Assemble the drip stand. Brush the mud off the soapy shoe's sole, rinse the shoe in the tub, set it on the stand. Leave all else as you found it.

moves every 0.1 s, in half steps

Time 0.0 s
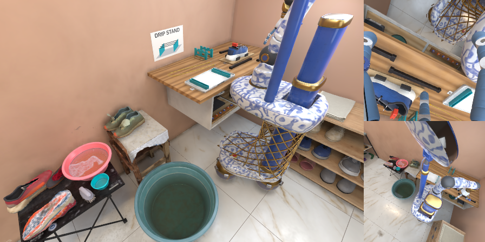C540 R659594559500600500425500434142t500418647i571541647m429541647e639510484

hold
R493500505t500506500i495497500m505497500
R480500513t500512500i490494500m510494500
R460500527t500511500i490494500m510494500
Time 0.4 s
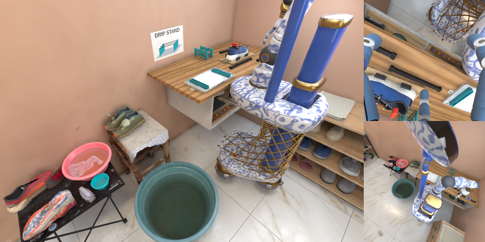C540 R656594561500600500425500434130t500427647i563536647m437536647e639509485

R437500542t500509499i491495499m509495499
R420502553t500506500i491495500m509495500
R411502560t500505500i490495500m510495500
R406502561t500506500i490494500m510494500
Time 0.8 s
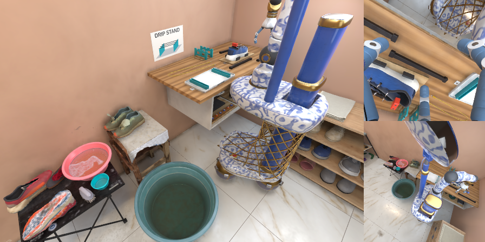C540 R642595571501600499425500434110t500435647i553531647m447531647e632507494

R406502561t500507500i490494500m510494500
R406500563t500508500i490494500m510494500
R408500564t500508500i490494500m510494500
R408500562t500508500i490494500m510494500
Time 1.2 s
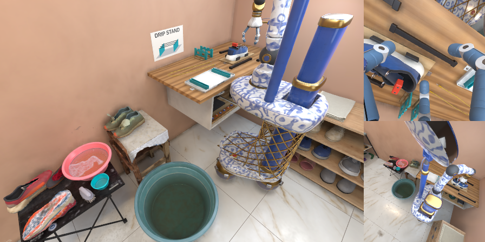C540 R622595583501600499425500434085t500444647i541524647m459524647e618507507

R406500561t500508500i490494500m510494500
R406502561t500508500i489494500m511494500
R408502564t500511500i489494500m511494500
R408500564t500512500i489494500m511494500
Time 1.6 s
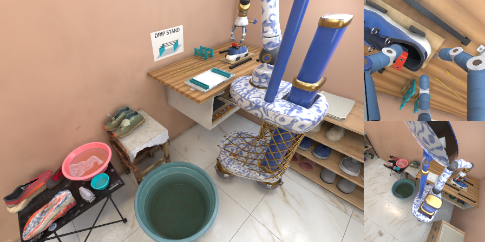C540 R601596598501600499425500434055t500457647i527516647m473516647e604510518

R408500562t500512500i495497500m505497500
R408500562t500512500i496497500m504497500
R408502564t500512500e440542552
R406502563t500506498i489494496m510494496e442548554
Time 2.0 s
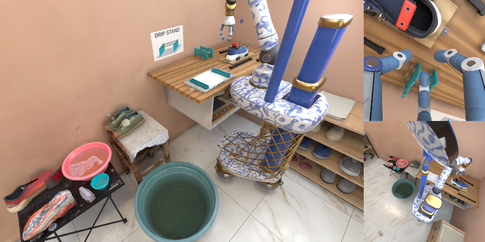C540 R581596610501600499425500434037t500472647i522512647m478512647e591518529

R406500561t500502500i499500500m501500500e448552555
R408500562t500503499i497499499m503499499e455558558
R410502564t500502501i504502502m496502502
R412512562
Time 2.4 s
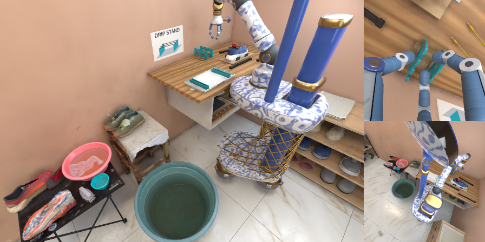C540 R562597623501600499425500434031t500475646i520511646m480511646e581531542

R415526559i503501501
R428544548m499501500
R446562539
R468562524
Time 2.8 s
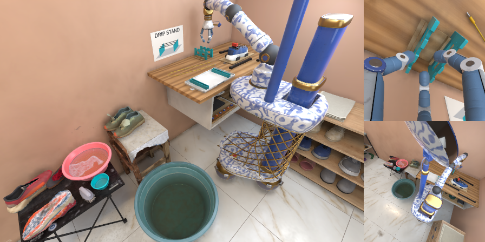C540 R549605631501600499425500434034t500475647i522512647m478512647e576547555

R486548514
R495528505
hold
hold
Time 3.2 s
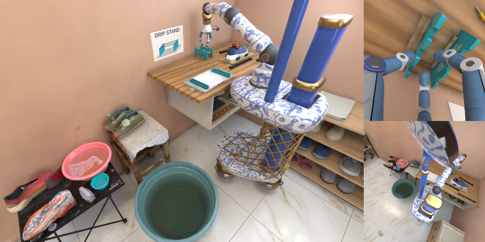C540 R547612633500600499425500434034t500475647i522512647m478513647e574551556

hold
R502500500
R502504500502500500500
R504512503
R504522503
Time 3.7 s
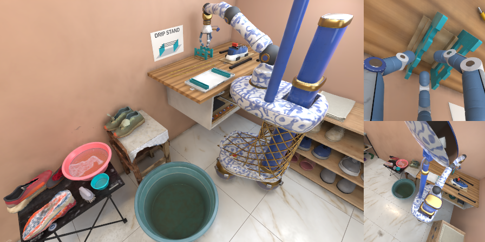C540 R547613633500600500425500434034t500475647i522512647m478513647e574550556

R504530503500498500500
R502532502
R502530500t500503500i496498500m503498500
R500524500t500505500i495497500m505497500
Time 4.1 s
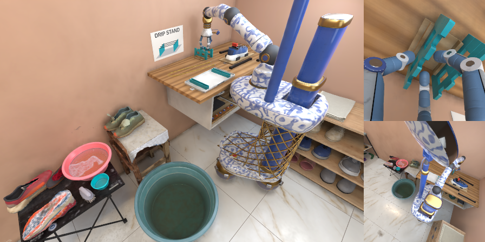C540 R548620634500600500425500433033t500475647i521512647m479512647e574551556

R500516500t500505500i495497500
Rt500505500i494497500m505497500
R500502500t500505500i494497500m505497500
Rt500505500i494497500m505497500
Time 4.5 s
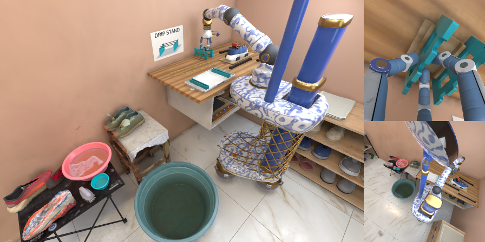C540 R548622634500600500425500433019t500482647i515508647m485509647e573552556

Rt500505500i494497500m505497500
Rt500505500i494497500m505497500
Rt500501500i498499499m505497500
Rt500500499m506496499
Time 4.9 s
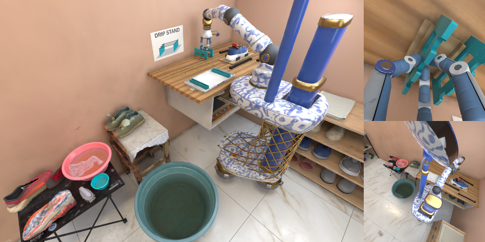C540 R548622634500600500425500433010t500485648i510507648m489507648e573551556

Rm506496499
Rt500507497i494495497m507496496
Rt500517492i482489489m516490488
Rt500525486i473484479m525484478
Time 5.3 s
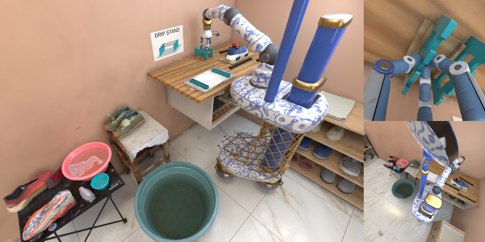C540 R548622634500600500425500433004t500486647i507505646m494505646e573552556

R500492500t500527484i472482476m527482475
R500484500t500526484i473483476e499498496
R502466498t500525484e499494494
R501448496
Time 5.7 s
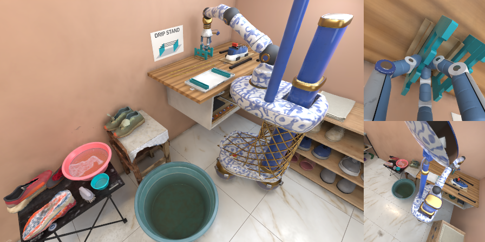C540 R548619634500600500425500433002t500487646i505505645m495505646e573551555

R498426488
R495414475m527482475
R489420450
R484438427500500500500
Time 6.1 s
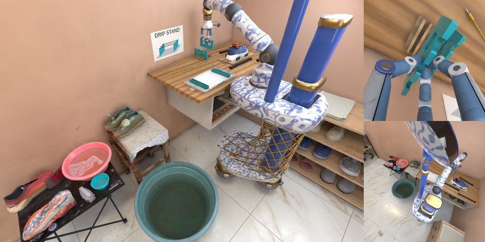C540 R547603628500600501425500433002t500487646i505505645m495505646e574544551

R479462404
R479480394
R478492388e500436403
R478498388
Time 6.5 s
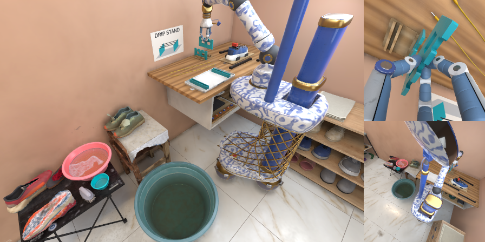C540 R543598607499600501425500433002t500487646i505505645m495505646e574528531

R478500388
R476500387
R476498387
R476498387
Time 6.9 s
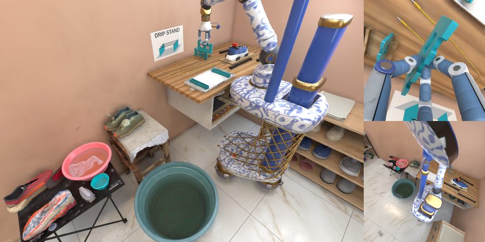C540 R538598587500600501425501433002t500487646i505505645m495505646e580518515

R477500390
R477500390498500500500
R476498387e537480453
R476498387e536482459
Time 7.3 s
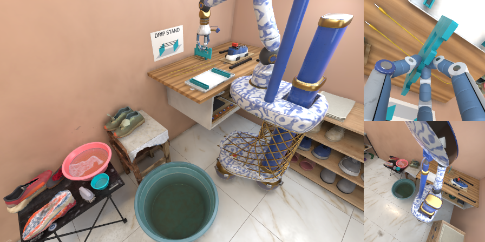C540 R534598564500600501425501434002t500487646i505505645m495505646e588512504

R476500387e535486467
R477500390e532488474
R478500388
R476500387
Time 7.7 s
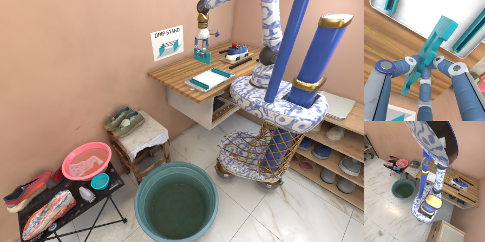C540 R528598537500600502425501433002t500487646i505505645m495505646e596510498

R475502389
R477508392
R480524400
R482542413
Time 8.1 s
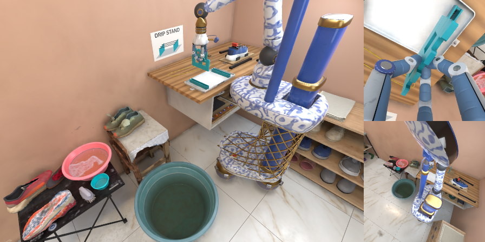C540 R523600515500600502425501433002t500487646i505505645m495505646e597509494

R486556439
R491560464498502502500
R496546485
R501526496
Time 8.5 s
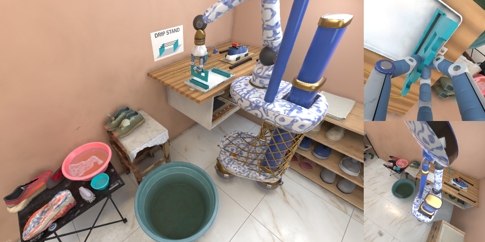C540 R521611506500600501425501434002t500487646i505505645m495505646e593511491

hold
hold
hold
R500500500
R500502500
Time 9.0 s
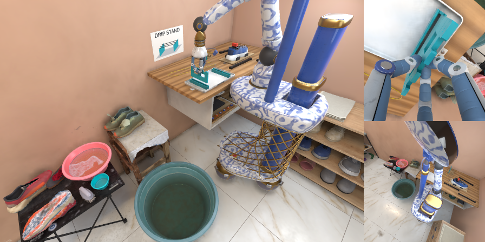C540 R521613505499600501425500434002t500487646i505505645m495505646e592511491

R500512498508498503500
R500524498516498504500
R501526496
R500522498506500501500
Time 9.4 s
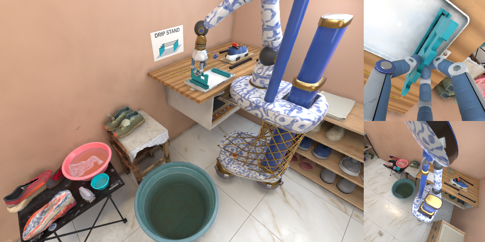C540 R521617505498600507425503433002t500487646i505505645m495505646e591511489

R507516495
R510514489500500500500e501500490
R507516495495500495500
R500518502491500493500
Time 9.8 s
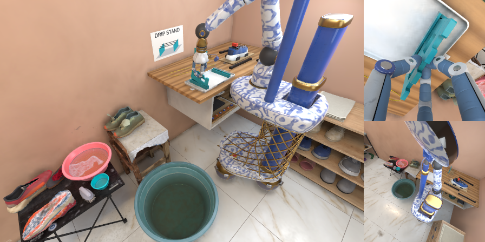C540 R523619504498600507425503434002t500488646i505505645m495505645e591512488

R493520509489500492500
R490522511491500493500t500524485
R493522509
R497520506
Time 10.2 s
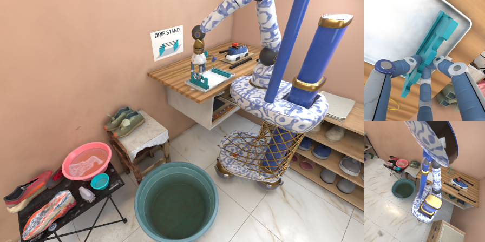C540 R521622506503600502425503434002t500488646i505505645m495505646e585514488

R500520502
R500520502
hold
hold
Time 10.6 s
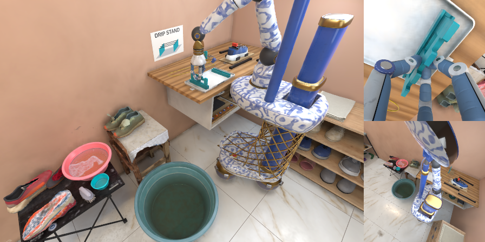C540 R521624506503600502425503433002t500488646i505506645m495505645e584514488

R500508500t500519490i479486484m521486483
R500500500t500507497i492495495m508495495
R500500500t500499500i501500500m500501500
Ri501500500m499500500
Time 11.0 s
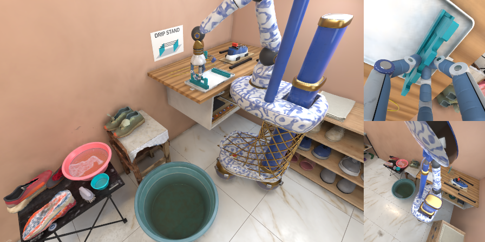C540 R521623506503600502425503433006t500486646i507507646m494507646e584514488

Rt500499499i501500499m499500499
Rt500498499i501500499m499500499
Rt500495500i506503500m494503500
R500498500t500487501i513506501m487506501
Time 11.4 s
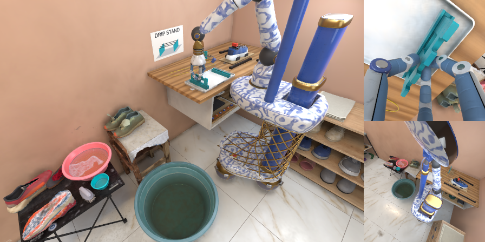C540 R521624506503600502425503433013t500482646i510509645m490508646e584514488

R500494500i515506501m486506501
R500486500t500494500i510504501
R502472502t500500499m495501500
R501456506t500502500i501500500
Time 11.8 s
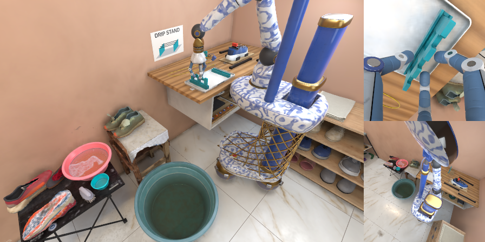C540 R521620506503600501425503433035t500474646i522513646m478513646e586513489

R503442525t500503500i497497499m504497499
R505438547t500500501i500499500m500499500
R509450576t500500501m499500500
R512468597t500499500
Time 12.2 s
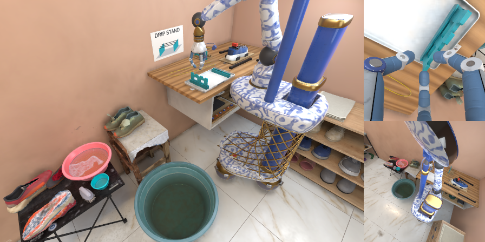C540 R522608518503600501425503433033t500475647i521512646m479512646e591511493

R514484611500500500500
R514494615e479508521
R514500615e471512522
R514500617t500501500e468514528
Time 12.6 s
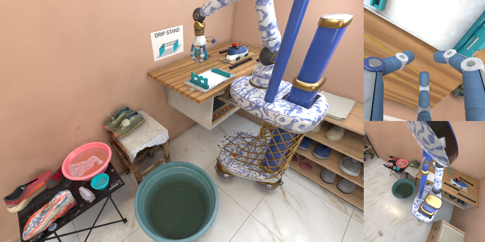C540 R525607541503600501426502433034t500474647i521512646m478512646e587513498

R516500617502500502500e467516536
R516500617
R514500615
R514500615
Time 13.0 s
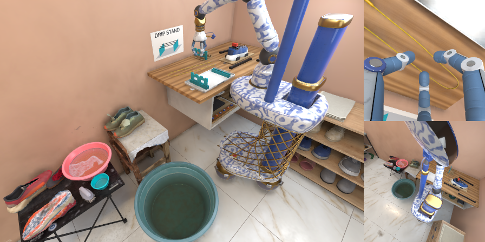C540 R528607563502600500426502433034t500475647i521512646m478512646e579517506

R514500615
R514500617
R514500617
R514500615500500502500
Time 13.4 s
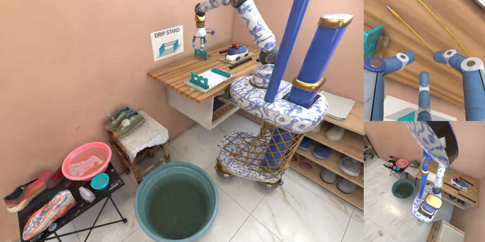C540 R531607590502600500426501433034t500475647i521512646m478512646e572524520

R514500615
R516502615e482560582
R515510609
R512518601
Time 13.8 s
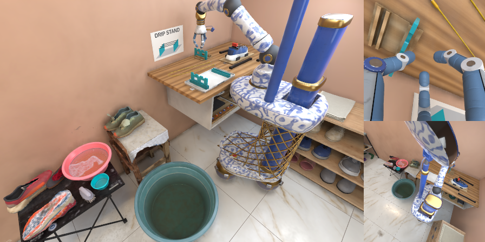C540 R533608610501600499426501433034t500475647i521512646m478512646e568537538

R509522576
R505522547502502502500
R501514520
hold
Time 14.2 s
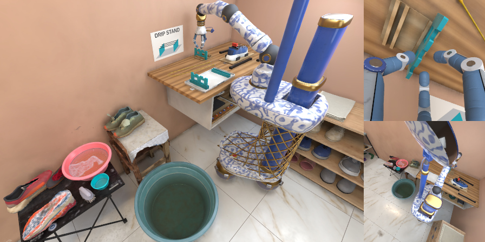C540 R535612622500600500425500434034t500475647i521512646m478512646e569546548

hold
hold
hold
R498504500
R498512500
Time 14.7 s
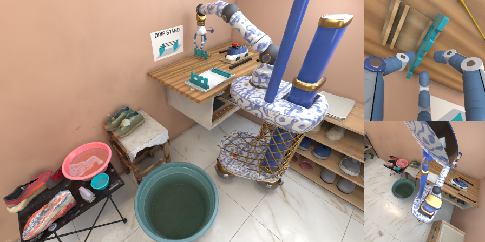C540 R535613622500600500425500434034t500475647i521512646m478512646e569546548

R500524500
R500530500
R500532500
R500530500t500503500i498499500m502499500
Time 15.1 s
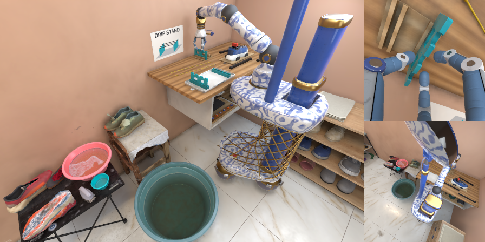C540 R535618622500600500425500434034t500475647i521512646m478512646e568547548

R500524500t500505500i496498500m504498500
R500516500t500505500
Rt500505500i496498500m504498500
R500502500t500505500i496498500m504498500
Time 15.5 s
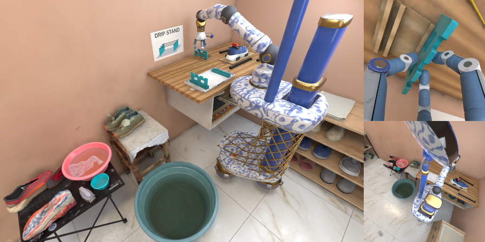C540 R535622622500600500425500434024t500481647i518510646m482510646e568548548

Rt500505500i496498500m504498500
Rt500505500i496498500m504498500
Rt500505500i496498500m504498500
Rt500503500i496497500m504497500
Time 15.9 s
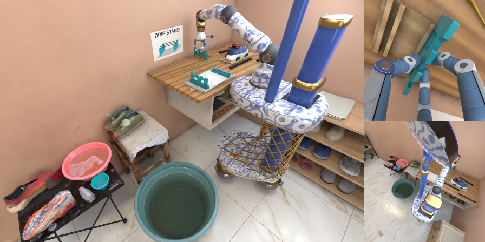C540 R535622622500600500425500434015t500486647i514508647m486509647e567548548

Rt500499500i500499500m504497500
Ri501500500m505497500
Rm505496499
Rm506496499
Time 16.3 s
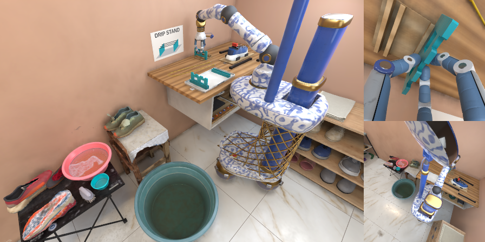C540 R535622622500600500425500434013t500485647i513508647m490507647e568548548

R500498500t500503499i498499499m502498499
R500492500t500513494i486492492m512492492
R500484500t500522488i476486483m522486482
R500466498t500526484i473483479m528482475
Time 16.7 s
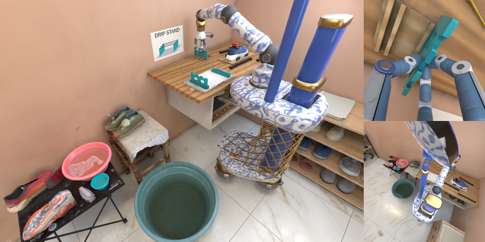C540 R535621622500600500425500434005t500487647i508506644m494506646e568547548

R501446496t500525484i479485483m525482478
R506424489i477485481m524482478
R510412475e510462475
R517418450m523481479e511440449
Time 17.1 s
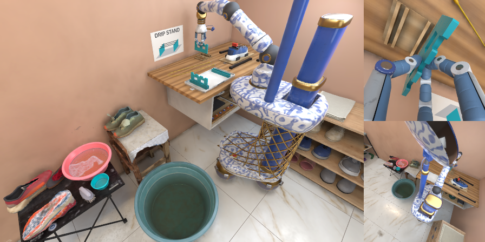C540 R535609621500600500425500434002t500488646i506506643m495506645e570542545

R525436427e518424428
R533460408m526482477e529416411
R537482396e538420406
R538496390e548426408
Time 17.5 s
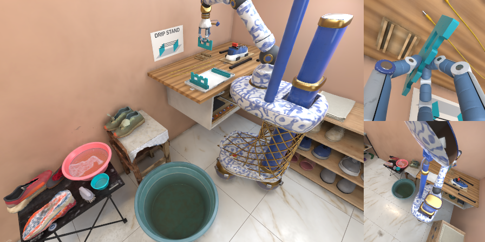C540 R541597602500600501425500434002t500488646i506506643m495506645e576525528

R538500388e557434415
R538500388e566442423
R538500388e577452430
R538500388
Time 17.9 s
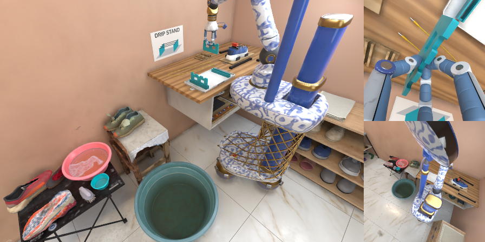C540 R549597579500600501425500434002t500488646i506506643m495506645e590513511

R538500388
R538504388
R538510390t500524485
R535526400
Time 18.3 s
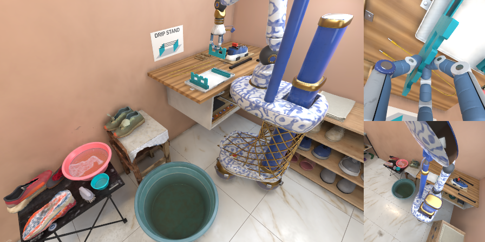C540 R557598557500600501425501434002t500488646i506506643m495506645e612507503

R531544413
R519560438
R511564463
R504548484
